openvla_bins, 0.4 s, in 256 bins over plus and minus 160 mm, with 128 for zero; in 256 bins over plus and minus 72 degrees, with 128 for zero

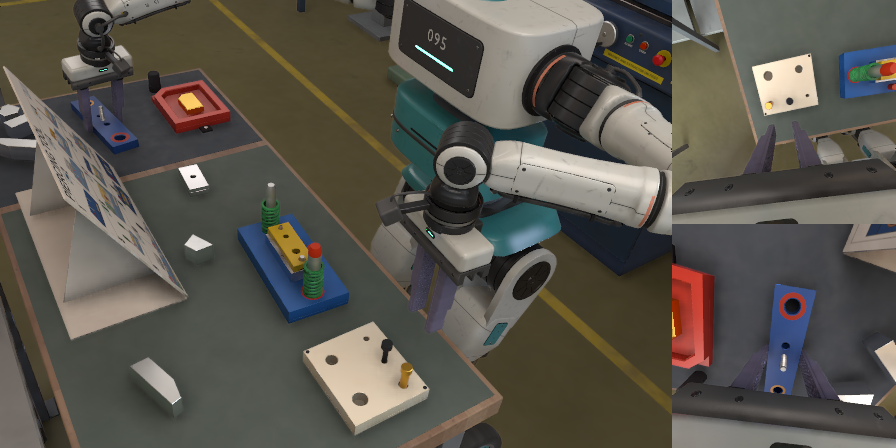R -508 -226 1422, -19 65 74, -77 36 -52, 56. L 124 122 896, -8 77 63, -46 -59 66, 31. Base. Camera 1634, 7 -77 -64

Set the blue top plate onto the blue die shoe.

134 103 103 128 128 128 91 128 128 128 128 128 128 62 128 128 128
